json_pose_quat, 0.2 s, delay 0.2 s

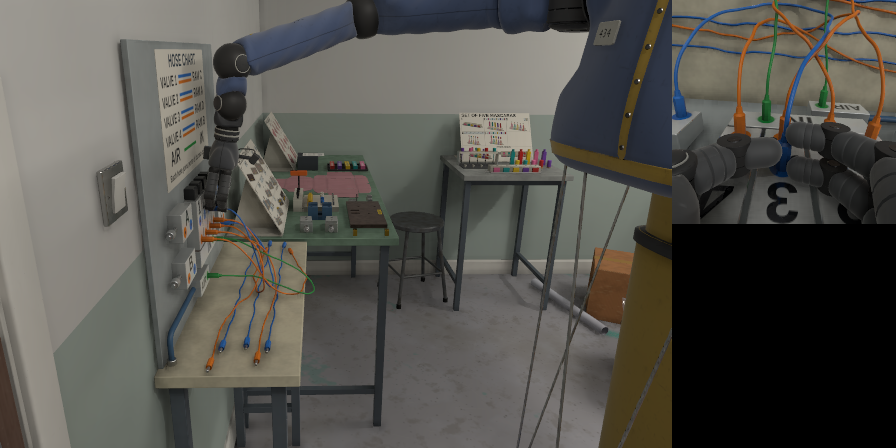R 865 -522 223, 17 -3 -99, 19 98 0, 3, tips 0 -13 159, 15 11 161, -15 13 161. Base. Camera 870 772 606, -22 -92 -32, -97 23 1
{"arm": {"position": [0.865, -0.522, 0.223], "rotation": [0.085, 0.096, 0.992, -0.008], "gripper": 0.003, "thumb": [0.000, -0.013, 0.159], "index": [0.015, 0.011, 0.161], "middle": [-0.015, 0.013, 0.161]}, "base": [0.000, 0.000, 0.000]}

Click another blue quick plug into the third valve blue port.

{"arm": {"position": [0.863, -0.521, 0.224], "rotation": [0.085, 0.094, 0.992, -0.009], "gripper": 0.015, "thumb": [0.000, -0.019, 0.159], "index": [0.015, 0.018, 0.160], "middle": [-0.015, 0.018, 0.160]}}
